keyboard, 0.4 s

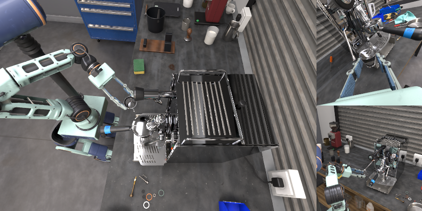R -120 620 330, 70 47 -54, -65 11 -75, 50. Camera 779, 3 89 45, 100 -3 0

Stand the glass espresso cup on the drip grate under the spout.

> r2 s7 i1 x10
